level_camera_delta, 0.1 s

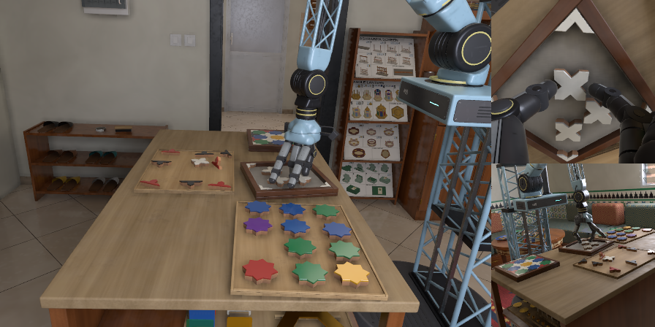R 187 423 1083, 1 100 0, -55 0 -83, 44, tips 0 -35 176, 30 125 157, 0 32 178, -30 124 158. Base. Camera 466, 1 34 94, 100 -4 0

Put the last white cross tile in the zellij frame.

R500497500500500500499t500500500i500500500m500500500r500500500 B500500500
